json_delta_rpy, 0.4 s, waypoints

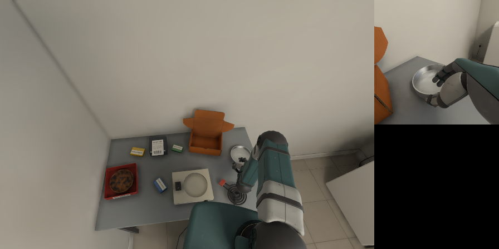R 535 -5 856, 55 48 -68, 65 -76 0, 34, tips 15 23 125, 21 72 125, 4 71 125. Base. Camera 11 192 1878, 57 15 -80, 26 -97 0

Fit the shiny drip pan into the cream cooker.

{"arm": {"position": {"x": 19.6, "y": 18.2, "z": -29.4}, "rotation": {"roll": 0.0, "pitch": 0.2, "yaw": 2.1}, "grip": 0.21, "thumb": {"thumb_x": 0.1, "thumb_y": 7.6, "thumb_z": 0.0}, "index": {"index_x": 0.0, "index_y": -6.3, "index_z": 0.0}, "middle": {"middle_x": 0.0, "middle_y": -7.8, "middle_z": 0.0}}, "base": {"forward": 0.1, "left": 0.0, "turn_left": 0.0}}
